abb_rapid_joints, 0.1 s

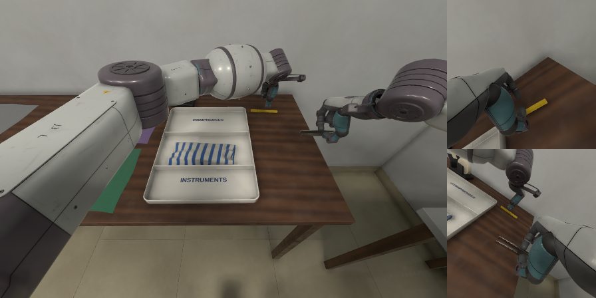R joints 102 78 -71 130 56 -68 56, 637 -321 939, 2 1 -100, 100 2 2, 4, tips 24 40 133, 27 73 135, 8 54 81. L joints 116 1 -94 59 52 -64 65, 937 -201 855, 2 0 -100, -100 6 -2, 14, tips 24 -33 133, 26 -81 135, 9 -54 93. Torso joints 375. Base. Head 0 49. Camera 233 0 1322, 66 0 -75, 0 -100 0
T_ROB_R: MoveAbsJ [101.5,77.6,-70.9,130.2,55.7,-68.5,56.1], vmax, fine, tool0;
T_ROB_R: g_MoveTo 3.7;
T_ROB_R: Set_thumb [24.3,39.7,133.2];
T_ROB_R: Set_index [26.8,73.1,135.3];
T_ROB_R: Set_middle [8.4,54.4,81.4];
T_ROB_L: MoveAbsJ [115.6,0.9,-93.8,59.2,52.4,-64.2,65.2], vmax, fine, tool0;
T_ROB_L: g_MoveTo 14.0;
T_ROB_L: Set_thumb [24.1,-33.3,133.0];
T_ROB_L: Set_index [25.8,-81.0,135.0];
T_ROB_L: Set_middle [8.5,-54.3,93.2];
Set_torso [375.2];
Set_base [0.0,0.0,0.0];
Set_head [0.1,48.6];

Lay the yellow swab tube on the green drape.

T_ROB_R: MoveAbsJ [101.5,77.6,-70.9,130.1,55.8,-68.4,56.1], vmax, fine, tool0;
T_ROB_R: g_MoveTo 0.0;
T_ROB_R: Set_thumb [24.9,42.6,132.3];
T_ROB_R: Set_index [27.1,70.5,133.9];
T_ROB_R: Set_middle [8.3,54.4,81.3];
T_ROB_L: MoveAbsJ [115.6,0.9,-93.8,59.4,52.3,-64.2,65.3], vmax, fine, tool0;
T_ROB_L: g_MoveTo 11.3;
T_ROB_L: Set_thumb [24.6,-35.9,132.4];
T_ROB_L: Set_index [25.9,-79.7,134.4];
T_ROB_L: Set_middle [8.5,-54.3,92.3];
Set_base [0.0,-0.1,0.0];
Set_head [0.2,48.6];
